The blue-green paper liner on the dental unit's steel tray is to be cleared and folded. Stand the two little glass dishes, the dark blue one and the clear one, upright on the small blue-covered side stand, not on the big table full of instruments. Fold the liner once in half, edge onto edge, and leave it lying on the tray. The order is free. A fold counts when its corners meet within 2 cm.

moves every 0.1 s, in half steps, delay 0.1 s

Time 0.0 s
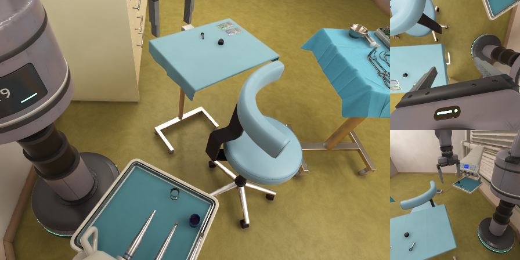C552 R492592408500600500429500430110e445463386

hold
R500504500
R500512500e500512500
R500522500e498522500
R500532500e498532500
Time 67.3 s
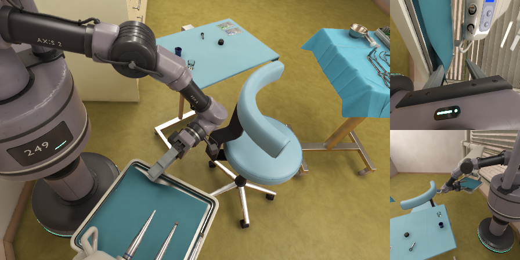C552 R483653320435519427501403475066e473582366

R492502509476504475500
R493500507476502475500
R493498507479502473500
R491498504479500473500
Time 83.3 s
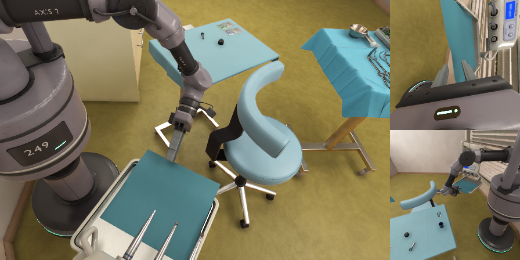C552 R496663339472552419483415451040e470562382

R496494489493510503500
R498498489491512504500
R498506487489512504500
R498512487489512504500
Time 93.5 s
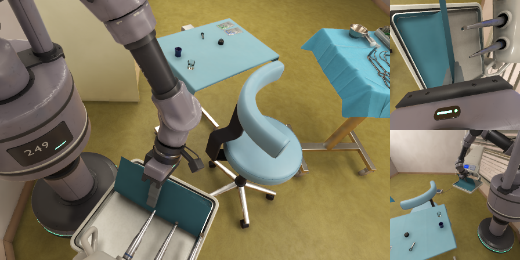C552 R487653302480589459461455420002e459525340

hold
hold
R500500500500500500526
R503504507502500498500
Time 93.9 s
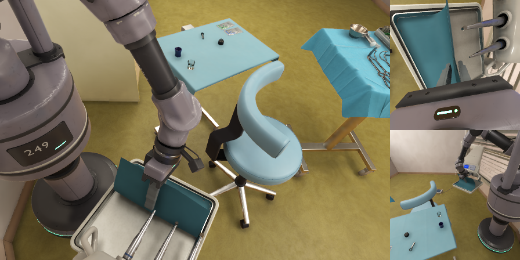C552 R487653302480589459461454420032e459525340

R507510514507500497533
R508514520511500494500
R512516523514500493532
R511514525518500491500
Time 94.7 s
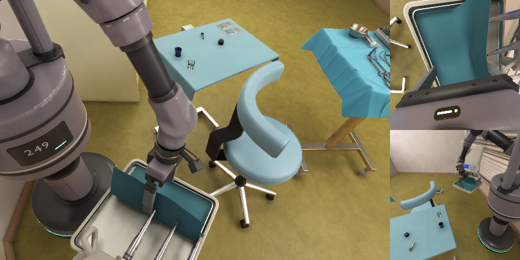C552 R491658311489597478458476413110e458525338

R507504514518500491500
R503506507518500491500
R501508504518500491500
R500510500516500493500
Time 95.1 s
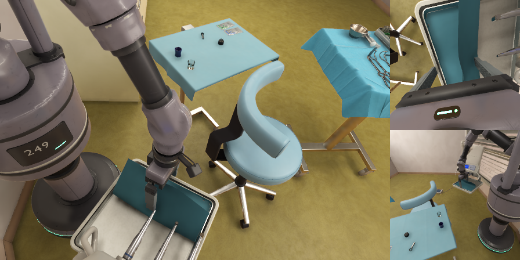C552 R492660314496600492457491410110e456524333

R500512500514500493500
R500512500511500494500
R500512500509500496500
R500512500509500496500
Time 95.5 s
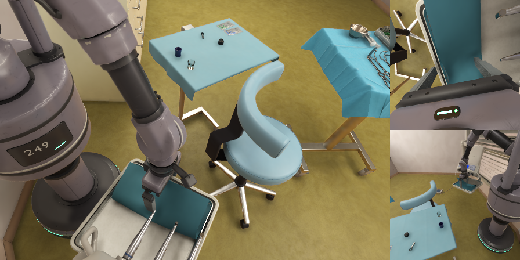C552 R492662314500600501457501410110e455526329

R500510500509500494500
R500506498507500495500
R500504500507500497500
hold
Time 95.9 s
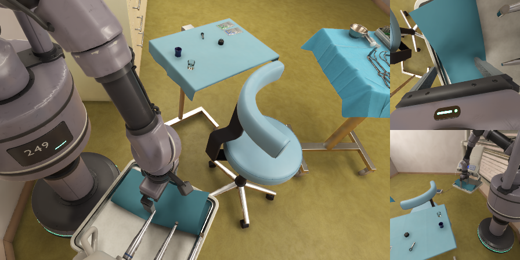C552 R492664314504600507457508410110e454527326

hold
hold
hold
hold
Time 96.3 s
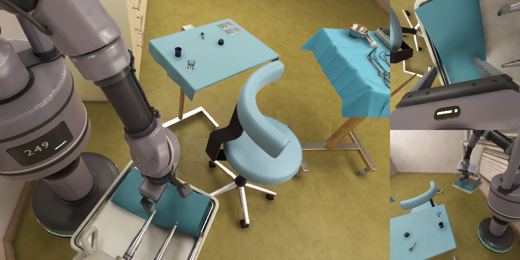C552 R492664314504600509457509410110e454527325

hold
hold
R500500498500500500484
hold
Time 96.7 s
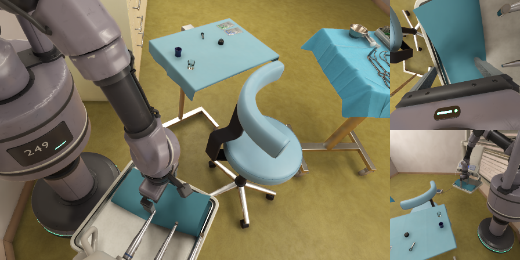C552 R492664314504600509457509410110e454527325

hold
hold
R500500500500500500484
R497500495
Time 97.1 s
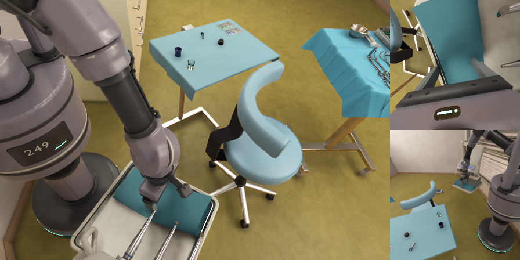C552 R492664313504600509457509410084e454527325

R494502489500500500484
R493502484
R491502484500500500488
R491504484498500500500
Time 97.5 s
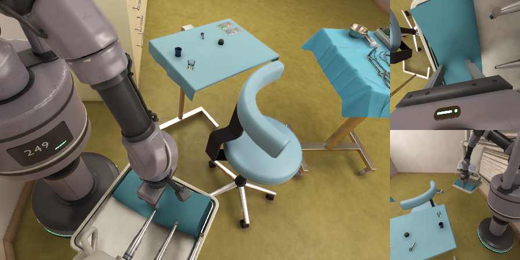C552 R491665311504600509457510410053e453528323

R493506484496500501500
R493506486495500503500
R494506489495500503504
R495506493489500506500
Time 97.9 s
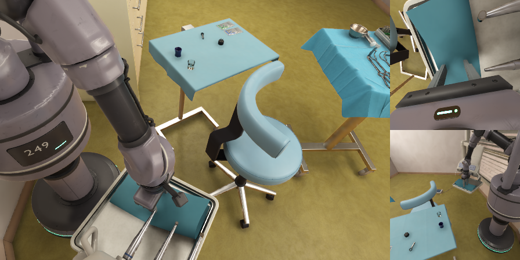C552 R489666307503600506457507410050e453528322

R498506498484500509508
R500502500480500510500
R498496498480500510500
R499500496
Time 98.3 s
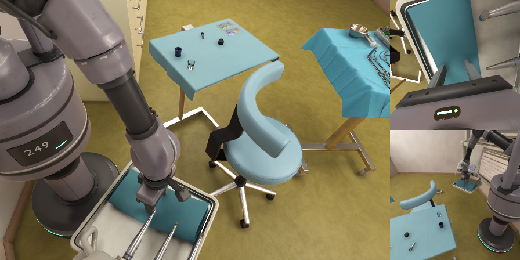C552 R489666307497600494457493410058e456528328

R499504496500500500500
R497506495511500494500
R498508498520502490500
R500506498518500491500
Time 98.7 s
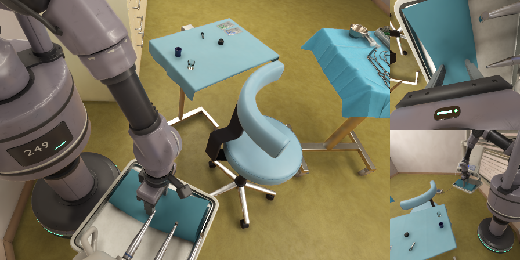C552 R489666306499600497456497410058e455529324

R500502498
hold
hold
hold
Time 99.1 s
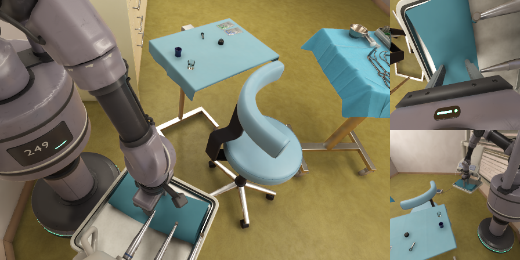C552 R489666306501600503457503410058e454529323

hold
hold
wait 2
R503504507
R506504511
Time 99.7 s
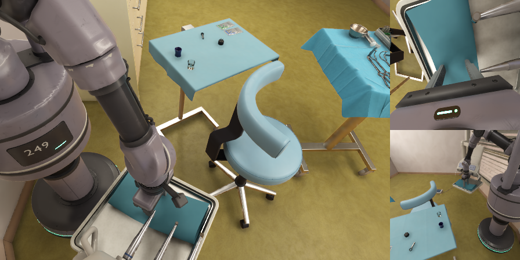C552 R489666306501600502457503410058e454529323

R507504514500500500500
R506504513498500502500
R504502511491500504500
R501500504484500509507
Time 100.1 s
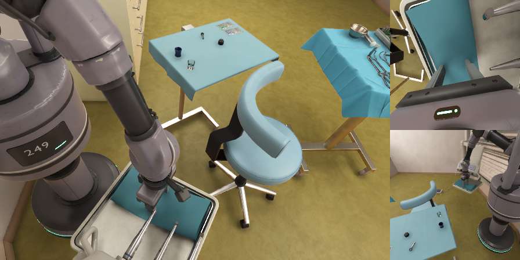C552 R490666309499600499457498410058e456528326

R502498502480500510500
R500496500477500512513
R498498498480500510500
R499500496487500506500
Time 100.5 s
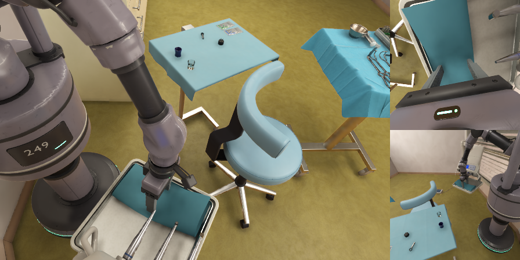C552 R490665309492598484457482411071e458528333

R497502493493500503500
R496504491
R497508495504500499500
R498510498513500494500
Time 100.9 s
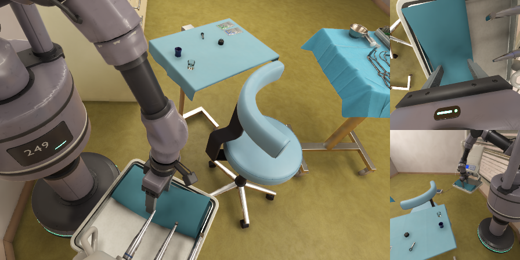C552 R490665308493598484457482411071e458528333

R498512498518500491500
R498514498520500490500
R498510498520500492500
R498506498516500493500
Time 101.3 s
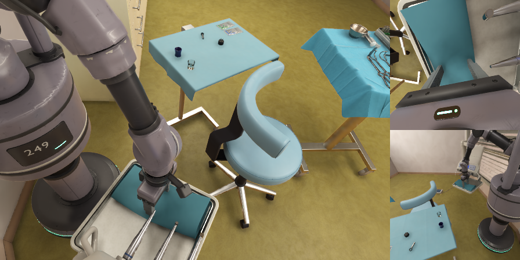C552 R489666308499600499456499410071e455529325

hold
R500504500502500498500
R502504500
hold
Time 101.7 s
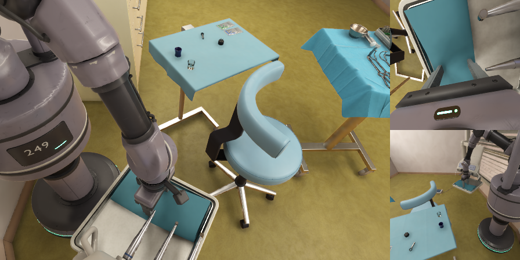C552 R489666307501600502456502410071e454528324

hold
hold
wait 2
R500490500491500504493
R500474500482500511490
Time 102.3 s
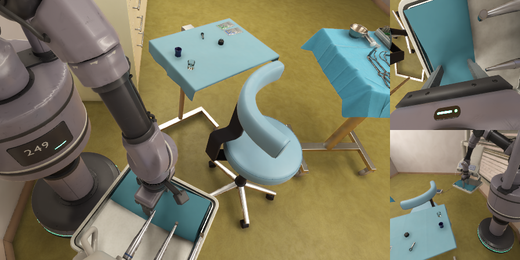C552 R489666307500600499456499410071e455528325

R500460500475500511490
R500452498473500513500
R500450500470500517500
R502454502466500518460
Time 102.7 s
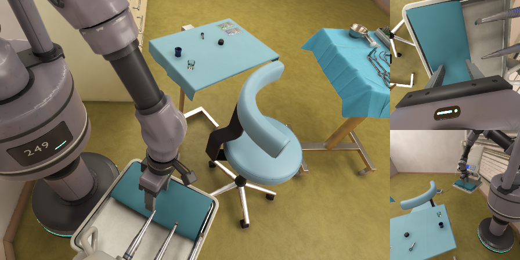C552 R489656307490597480457477412061e455522335

R504460503466500516460
R502468500471500515460
R497482493475500513460
R496494489482500511464
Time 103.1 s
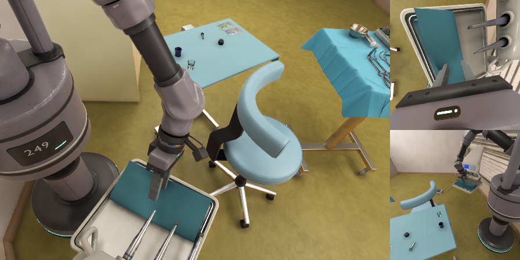C552 R489649307480589459461454420021e458523344

R497500493489500504500
R498500498496500501500
hold
hold
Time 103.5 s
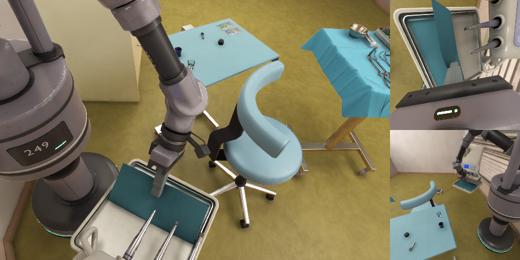C552 R489649306478586455462450422000e459524345

hold
hold
hold
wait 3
R493512486
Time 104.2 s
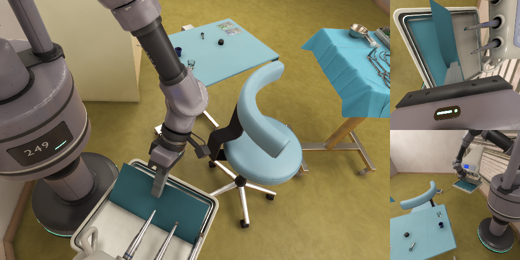C552 R489649306478586455462450422000e459524345

R487522473
R484530466
R482534466
R484536468
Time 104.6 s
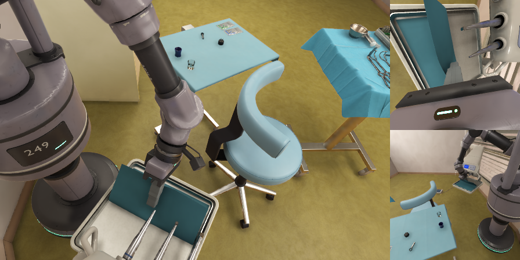C552 R485655299478586455462450422000e460528340

R487536473
R491534482
R496532491
R498526498
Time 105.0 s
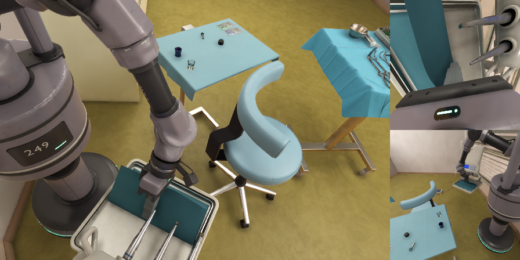C552 R483663295478586455462450422000e462534336

R500522500
R500512500
hold
hold
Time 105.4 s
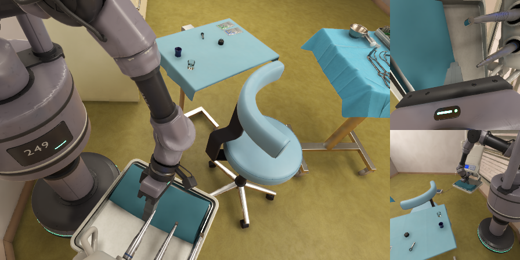C552 R483665295478586455462450422000e463536336

hold
hold
hold
hold
